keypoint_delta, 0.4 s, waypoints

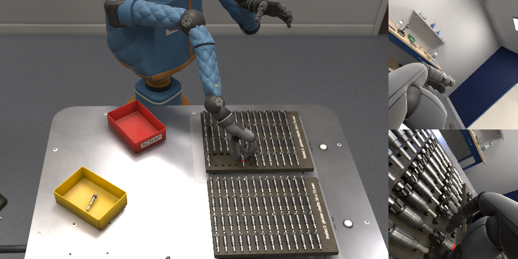R 226 1357 1292, 3 91 -42, 98 -11 -18, 15, tips 17 25 124, 25 68 125, 6 44 75, -13 40 66. L 334 1049 1712, -1 2 -100, -99 12 2, 96, tips 17 13 122, 29 -106 124, 6 -107 125, -18 -107 121. Camera 1411, 3 69 72, 100 -4 0

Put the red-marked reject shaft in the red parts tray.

R500501500507499499492501501t500505500i500495500m500500500r500500500 L500500500500500501500500501
